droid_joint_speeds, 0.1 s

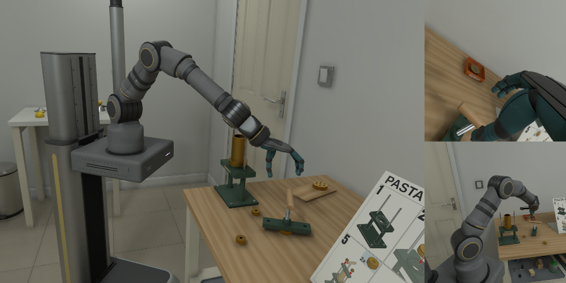R joints 27 37 10 85 53 20 -73, 641 -123 177, 23 3 -97, 96 13 23, 64, tips 12 1 105, 21 77 105, 5 78 105. Torso joints 541. Base. Camera 649 -935 503, -25 92 -30, 96 28 5

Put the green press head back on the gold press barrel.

[-0.01, 0.30, -0.01, -0.24, 0.02, -0.06, 0.03, 0.20, 0.000, 0.000, 0.000, 0.000, 0.000, 0.000, 0.000, 0.000, 0.000, 0.000, 0.000, 0.000, 0.00]
